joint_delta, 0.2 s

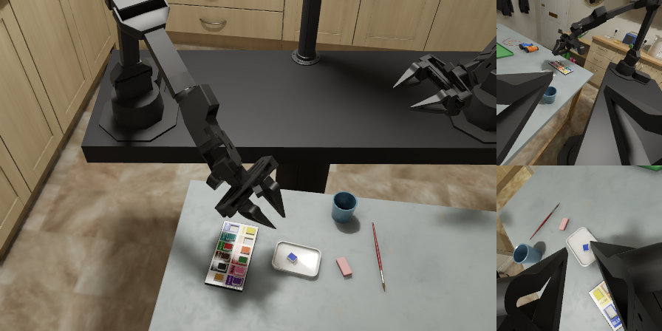R joints 34 17 105 49 23 126, 464 -122 928, 37 61 -71, 77 -62 -13, 30. L joints 50 -30 151 131 25 41, 233 161 1048, 34 -91 -23, -94 -35 0, 66. Camera 1009 -176 1709, -66 0 -75, 0 100 0

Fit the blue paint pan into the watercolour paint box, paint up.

R529561424290511742500
